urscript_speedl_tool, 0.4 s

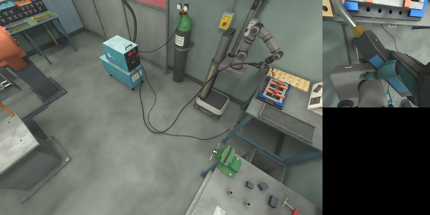R 1027 960 1199, -17 50 85, -16 83 -53, 54, tips 30 13 107, 23 122 80, 4 37 79. Base. Camera 1325, -1 83 56, 100 2 0

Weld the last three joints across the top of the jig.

speedl(in_tool([-0.004, 0.003, -0.003, 0.00, 0.00, 0.00]), a=5)
rq_move(132)
set_thumb([0.000, 0.000, 0.000])
set_index([0.000, 0.000, 0.000])
set_middle([0.000, 0.000, 0.000])
set_base([0.000, 0.017, -0.001])
